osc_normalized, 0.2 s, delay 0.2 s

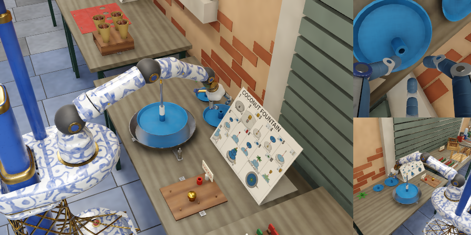R 779 136 840, 45 17 -88, 82 31 48, 40, tips 0 -28 147, 24 14 146, -24 14 147. Base. Camera -18 -1133 2046, 30 69 -66, 91 -41 0

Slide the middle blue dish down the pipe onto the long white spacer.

[0.000, 0.004, -0.164, 0.000, 0.000, 0.000, 0.44, 0.000, 0.000, 0.000, 0.000, 0.000, 0.000, 0.000, 0.000, 0.000, 0.000, 0.000, 0.000]
